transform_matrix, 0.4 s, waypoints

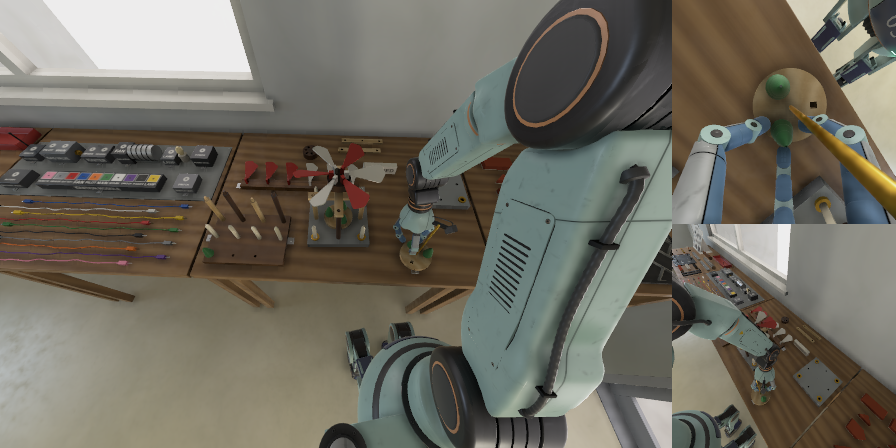R 305 -72 55, -24 -7 -97, -21 98 -2, 38, tips 0 -26 147, 23 14 147, -23 13 147. Base. Camera 41 200 673, 51 -7 -86, -15 -99 0
matrix: -0.946 -0.214 -0.244 0.305 -0.202 0.977 -0.072 -0.072 0.253 -0.019 -0.967 0.055; gripper: 0.038; thumb: 0.000 -0.026 0.147; index: 0.023 0.014 0.147; middle: -0.023 0.013 0.147
base: 0.000 0.000 0.000

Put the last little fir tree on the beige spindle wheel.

matrix: -0.946 -0.214 -0.244 0.307 -0.202 0.977 -0.072 -0.072 0.253 -0.019 -0.967 0.061; gripper: 0.041; thumb: 0.000 -0.030 0.147; index: 0.026 0.015 0.147; middle: -0.025 0.015 0.147
